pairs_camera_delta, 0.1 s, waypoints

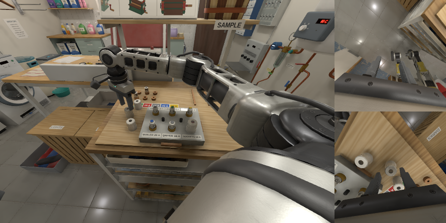R -188 -30 516, 0 75 66, -80 -40 45, 52. L -354 167 200, 0 75 66, 93 -24 28, 50. Base. Head -40 41. Camera 401, 0 -75 -66

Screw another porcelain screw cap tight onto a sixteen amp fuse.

R: position x=+0 y=+26 z=+22 rotation rx=+0.0 ry=+0.5 rz=-0.2 | L: position x=+0 y=+1 z=-1 rotation rx=+0.0 ry=-0.2 rz=-0.1 | base forward=+0 left=+0 turn_left=+0.0 | head pan=+0.4 tilt=+0.0
